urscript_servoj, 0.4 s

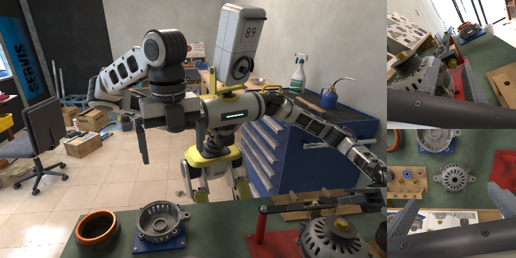R joints 144 52 -114 85 -59 113 -147, 401 -320 359, 0 0 -100, 0 100 0, 110. L joints 57 43 -63 65 -23 85 -137, 480 141 126, -22 -98 -2, -74 18 -65, 35. Torso joints 334. Base. Camera 786 -406 594, -86 30 -42, 34 94 -3
servoj([2.5200, 0.9061, -1.9824, 1.4821, -1.0347, 1.9774, -2.5729]) # right
rq_move(0) # right
servoj([1.0013, 0.7556, -1.0988, 1.1401, -0.4002, 1.4788, -2.3985]) # left
rq_move(175) # left
set_torso([0.334])
set_base([0.000, 0.000, 0.0000])

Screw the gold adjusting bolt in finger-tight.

servoj([2.5195, 0.9062, -1.9827, 1.4830, -1.0349, 1.9767, -2.5726]) # right
servoj([1.1331, 0.8231, -1.0885, 1.1724, -0.3482, 1.5156, -2.2615]) # left
rq_move(137) # left
set_base([0.000, 0.000, 0.0003])
